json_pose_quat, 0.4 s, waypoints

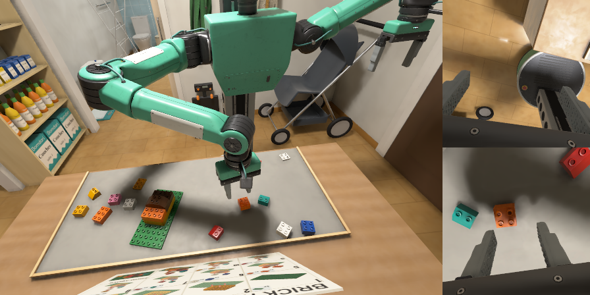R 592 -169 82, 0 0 -100, 14 -99 0, 50. L 398 370 320, 0 0 -100, 0 -100 0, 110. Base. Camera 954 -251 567, -76 9 -65, 17 98 -7
{"right": {"position": [0.592, -0.169, 0.082], "rotation": [0.001, -0.998, -0.070, 0.001], "gripper": 0.050}, "left": {"position": [0.398, 0.370, 0.320], "rotation": [0.001, 1.000, 0.000, -0.001], "gripper": 0.110}, "base": [0.000, 0.000, 0.000]}

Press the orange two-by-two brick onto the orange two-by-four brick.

{"right": {"position": [0.595, -0.152, 0.066], "rotation": [0.003, -0.999, -0.035, -0.002]}}
